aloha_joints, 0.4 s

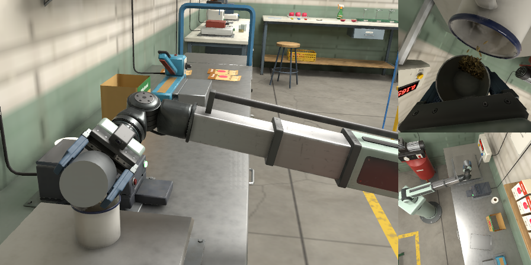R joints 43 100 127 143 72 -80 -115, 780 -405 211, 81 53 -27, -57 57 -59, 82. Camera 1000 164 528, -58 -73 -36, -79 61 3
[0.754, 1.741, 0.127, 0.143, 1.253, -1.391, -2.003, 0.87]

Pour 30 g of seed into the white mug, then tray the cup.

[0.763, 1.741, 0.128, 0.144, 1.259, -1.398, -2.006, 0.77]
